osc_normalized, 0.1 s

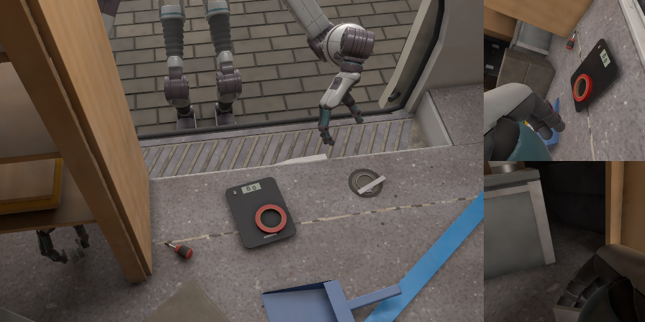R 913 -428 654, 54 31 -78, 52 -86 1, 47, tips 21 22 153, 30 89 154, 6 90 154. L 683 397 781, 50 28 -82, -50 87 0, 109, tips 21 7 153, 30 -123 155, 6 -123 154. Camera 1550 -24 1965, -55 7 -83, 13 99 0

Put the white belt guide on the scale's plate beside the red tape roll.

[-0.018, -0.001, 0.004, 0.000, 0.000, 0.000, 0.45, 0.000, 0.000, 0.000, 0.000, 0.000, 0.000, 0.000, 0.000, 0.000, 0.000, 0.002, 0.000, 0.000, 0.000, 0.000, -0.83, 0.000, 0.000, 0.000, 0.000, 0.000, 0.000, 0.000, 0.000, 0.000]
